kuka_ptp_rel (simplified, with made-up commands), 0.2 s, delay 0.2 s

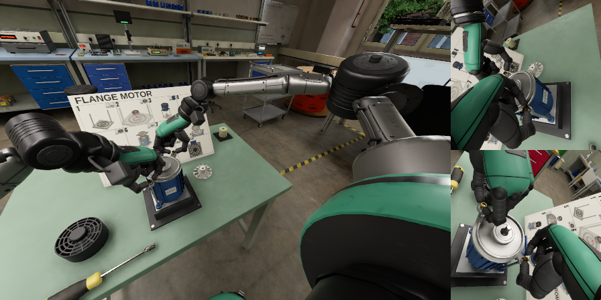R joints -55 129 59 100 123 -45 -31, 524 -133 163, -1 -1 -100, 43 90 -1, 4, tips 17 33 107, 18 61 108, 6 43 73, -10 40 63, -22 40 57. L joints 65 26 -55 115 59 -83 14, 438 -43 163, 1 1 -100, -53 85 0, 4, tips 17 -33 107, 18 -61 108, 6 -43 71, -10 -40 64, -22 -39 58. Torso joints 229. Base. Head -33 32. Camera 137 -50 491, 62 -47 -63, -55 -83 8

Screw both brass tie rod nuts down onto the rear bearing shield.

R: PTP_REL {A1 -3.09, A2 8.24, A3 1.59, A4 -12.73, A5 6.29, A6 -16.56, A7 -23.84}
R: GRIP(3.7)
R: SET_middle({middle_x 0.1, middle_y 0.0, middle_z 1.5})
R: SET_ring({ring_x 0.0, ring_y 0.0, ring_z 1.2})
L: PTP_REL {A1 1.09, A2 -6.46, A3 -3.30, A4 -1.02, A5 -11.22, A6 -14.31, A7 21.71}
L: GRIP(4.5)
L: SET_ring({ring_x 0.0, ring_y -0.7, ring_z 1.2})
